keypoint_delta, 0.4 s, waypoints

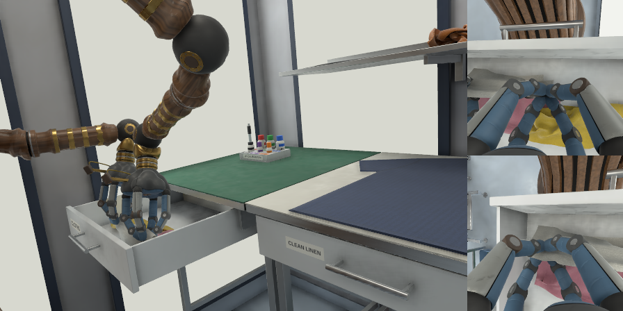R -273 337 861, -4 88 -47, 9 47 88, 2, tips 0 -11 175, 11 -2 174, -1 11 175, -14 0 176. L -391 336 1004, -15 92 -36, -99 -11 12, 3, tips 0 12 174, 11 3 175, -2 -10 174, -11 0 174. Base. Camera 1083, -2 17 99, 99 11 0

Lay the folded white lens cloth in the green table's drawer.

R516513515491504506490499499t500515489i477502484m501475482r526500482 L513514516499499501490499502t500487491i476497483m502523484r523500484 B500500500
